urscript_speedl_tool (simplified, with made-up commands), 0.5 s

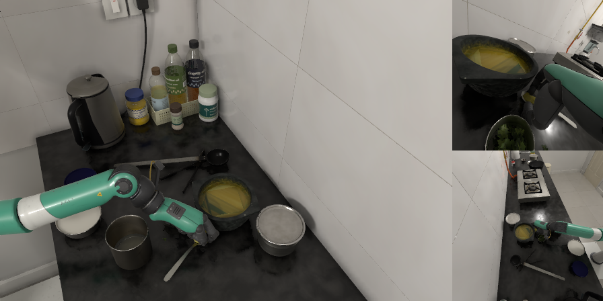R -67 844 544, 24 97 5, 86 -19 -48, 10, tips 24 37 133, 26 80 134, 9 55 85. Camera 848, 1 69 73, 100 -1 0

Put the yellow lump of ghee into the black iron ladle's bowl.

speedl(in_tool([-0.001, -0.006, 0.002, 0.09, 0.00, 0.02]), a=5)
rq_move(244)
set_thumb([0.000, 0.005, -0.002])
set_index([0.000, -0.003, -0.001])
set_middle([0.000, 0.000, -0.006])
